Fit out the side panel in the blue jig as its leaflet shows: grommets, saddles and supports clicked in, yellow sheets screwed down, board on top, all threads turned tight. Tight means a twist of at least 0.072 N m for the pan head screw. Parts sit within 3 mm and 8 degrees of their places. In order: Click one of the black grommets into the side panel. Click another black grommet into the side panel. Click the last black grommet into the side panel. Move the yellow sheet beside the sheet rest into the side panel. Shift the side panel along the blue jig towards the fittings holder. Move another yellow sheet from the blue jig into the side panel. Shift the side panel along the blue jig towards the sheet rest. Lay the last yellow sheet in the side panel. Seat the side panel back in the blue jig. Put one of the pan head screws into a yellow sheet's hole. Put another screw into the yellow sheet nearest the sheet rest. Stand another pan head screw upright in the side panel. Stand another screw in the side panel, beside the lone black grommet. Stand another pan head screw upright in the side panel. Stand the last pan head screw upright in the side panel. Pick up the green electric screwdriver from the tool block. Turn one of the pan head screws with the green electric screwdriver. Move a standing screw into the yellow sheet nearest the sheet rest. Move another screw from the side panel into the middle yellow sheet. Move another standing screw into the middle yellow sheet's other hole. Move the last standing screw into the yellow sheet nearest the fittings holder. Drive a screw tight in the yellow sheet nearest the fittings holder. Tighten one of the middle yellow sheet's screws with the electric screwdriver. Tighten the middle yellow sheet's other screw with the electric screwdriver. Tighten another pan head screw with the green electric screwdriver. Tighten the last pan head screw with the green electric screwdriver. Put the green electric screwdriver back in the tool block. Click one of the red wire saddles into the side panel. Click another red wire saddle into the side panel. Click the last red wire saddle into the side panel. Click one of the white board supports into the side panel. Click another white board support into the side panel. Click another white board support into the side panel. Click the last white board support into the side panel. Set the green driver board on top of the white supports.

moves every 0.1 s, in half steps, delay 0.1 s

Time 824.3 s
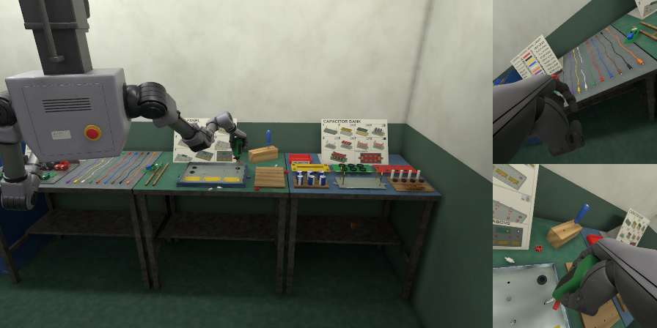C524 R487662669496600502572501570035t516520624i523571626m505571625r487569621l468565609e450615571 L270651588500600500520500402006t516469608i522439609m505457574r489460566l473462560e293643497

hold
R501496502
R503496503
R503496503
hold
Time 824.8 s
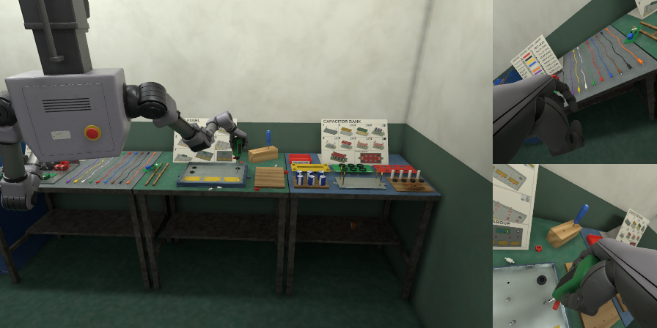C524 R488661669496600502572501570035t516520624i523571626m505571625r487569621l468565609e450615571 L270651588500600500520500402006t516469608i522439609m505457574r489460566l473462560e293643497

hold
hold
hold
hold
R501500502
R502502501
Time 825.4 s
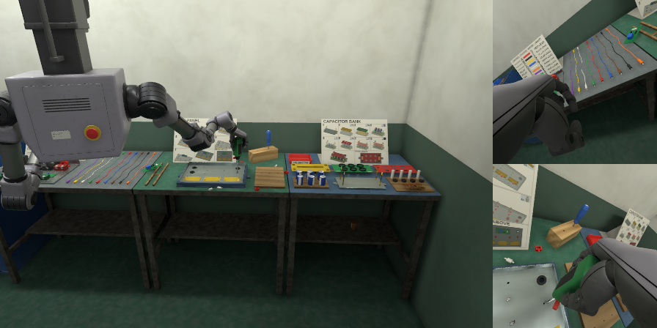C524 R488661669496600502572501570035t516520624i523571626m505571625r487569621l468565609e450615572 L270651588500600500520500402006t516469608i522439609m505457574r489460566l473462560e293643497

R502502501
hold
R500500500
R498502499
hold
hold
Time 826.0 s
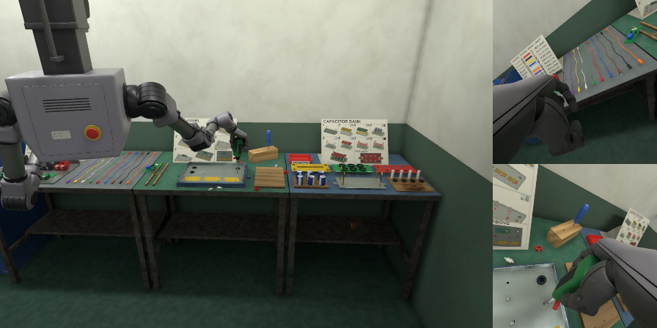C524 R488662669496600502572501569035t516520624i523571626m505571625r487569621l468565609e450615572 L271651588500600500520500402006t516469608i522439609m505457574r489460566l473462560e293643497

hold
hold
R500500500
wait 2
R501500498
hold
R500500500
R499498502
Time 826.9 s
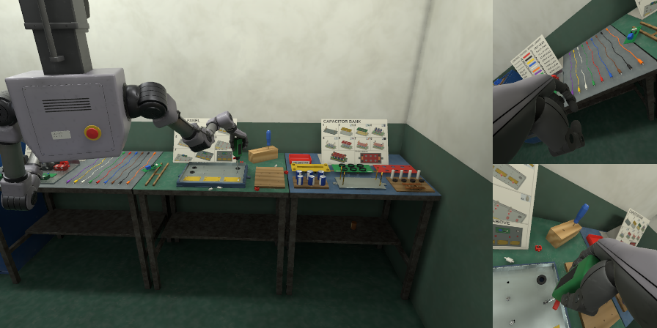C524 R488662669496600502572501569035t516520624i523571626m505571625r487569621l468565609e450615571 L271651588500600500520500402006t516469608i522439609m505457574r489460566l473462560e293643497

hold
R500496500
R502494501
hold
R503496503
R503496503
R503496503
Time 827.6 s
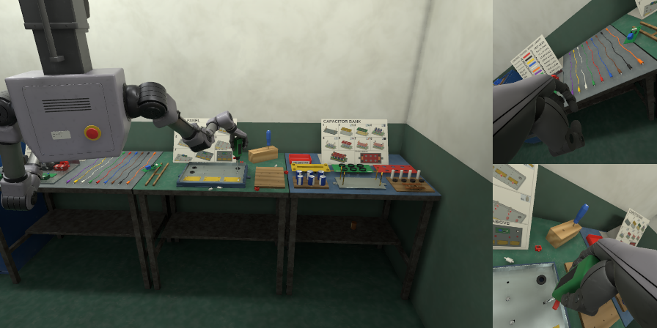C524 R488661668496600502572501570035t516520624i523571626m505571626r487569621l468565609e450615571 L270651588500600500520500402006t516469608i522439609m505457574r489460566l473462560e293643497

hold
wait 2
R502498501
R502500501
R502502501
R500502500
